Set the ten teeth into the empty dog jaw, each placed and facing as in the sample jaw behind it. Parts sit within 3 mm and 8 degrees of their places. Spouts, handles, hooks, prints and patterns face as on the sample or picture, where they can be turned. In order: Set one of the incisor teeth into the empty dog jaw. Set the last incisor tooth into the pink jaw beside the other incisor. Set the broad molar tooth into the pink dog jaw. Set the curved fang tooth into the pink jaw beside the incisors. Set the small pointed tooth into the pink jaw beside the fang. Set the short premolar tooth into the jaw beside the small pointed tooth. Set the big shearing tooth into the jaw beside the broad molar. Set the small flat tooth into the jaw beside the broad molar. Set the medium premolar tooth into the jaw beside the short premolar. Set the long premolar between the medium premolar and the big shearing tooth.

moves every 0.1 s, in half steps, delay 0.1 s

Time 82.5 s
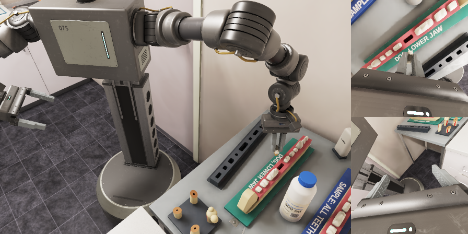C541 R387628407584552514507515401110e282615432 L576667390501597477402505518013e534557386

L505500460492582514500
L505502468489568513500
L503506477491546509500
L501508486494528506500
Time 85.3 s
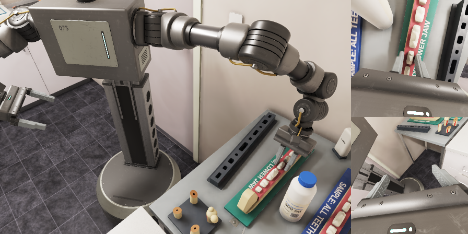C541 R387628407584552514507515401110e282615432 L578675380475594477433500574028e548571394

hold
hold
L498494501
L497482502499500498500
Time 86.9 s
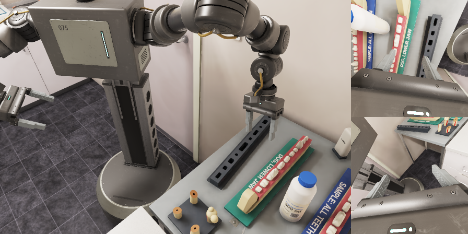C541 R387628407584552514507515401110e282615432 L557646391501595470433523571070e519542384

L495508503
L498504501500500500500
L498500501
hold
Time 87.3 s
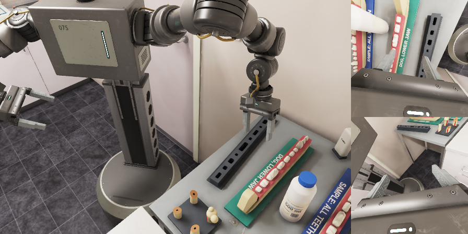C541 R387628407584552514507515401110e282615432 L556648391502595470433524570070e518543383

hold
hold
hold
hold
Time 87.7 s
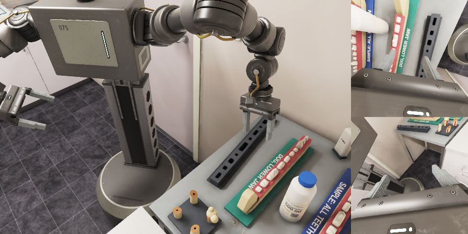C541 R387628407584552514507515401110e282615432 L556647391502595470433524570070e518543383

hold
hold
hold
hold
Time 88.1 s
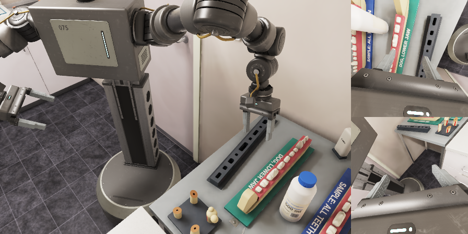C541 R387628407584552514507515401110e282615432 L556647391502595470433524570070e518543383

done
